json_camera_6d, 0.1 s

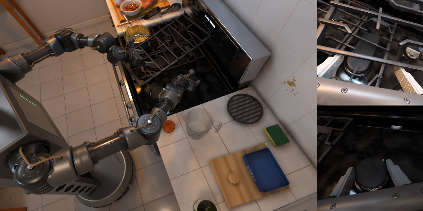R 207 -160 1045, 55 -32 77, 78 51 -35, 68. L -66 -283 1021, 74 -13 66, 54 70 -46, 110. Base. Camera 1767, -9 -47 -88
{"right": {"position": [0.207, -0.160, 1.045], "rotation": [0.285, -0.797, -0.533, 0.784, 0.513, -0.349], "gripper": 0.068}, "left": {"position": [-0.066, -0.283, 1.021], "rotation": [0.409, -0.699, -0.587, 0.538, 0.704, -0.463], "gripper": 0.110}, "base": [0.000, 0.000, 0.000]}

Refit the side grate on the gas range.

{"right": {"position": [0.203, -0.157, 1.042], "rotation": [0.281, -0.797, -0.534, 0.784, 0.512, -0.352], "gripper": 0.059}, "left": {"position": [-0.073, -0.287, 1.011], "rotation": [0.345, -0.667, -0.660, 0.530, 0.719, -0.449], "gripper": 0.110}, "base": [0.000, 0.000, 0.000]}
